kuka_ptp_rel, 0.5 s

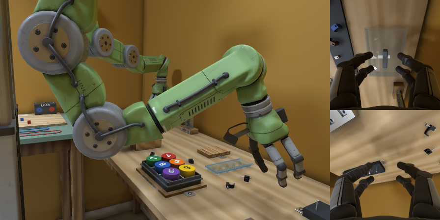R joints 20 -25 39 107 141 117 51, 455 -329 103, 41 -15 -90, 33 94 0, 55, tips 19 -36 147, 18 35 147, -18 35 146, -18 -35 146. L joints 31 46 18 28 143 114 -69, 588 507 77, -1 0 -100, 100 0 -1, 55, tips 18 35 147, 18 -36 147, -18 -35 147, -18 35 146. Torso joints 723. Base. Camera -37 -668 333, 48 86 -19, 88 -48 4

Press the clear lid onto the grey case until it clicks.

R: GRIP(54.8)
L: PTP_REL {A1 0.05, A2 -0.03, A3 -0.21, A4 0.10, A5 0.42, A6 -0.40, A7 0.10}
L: GRIP(55.2)
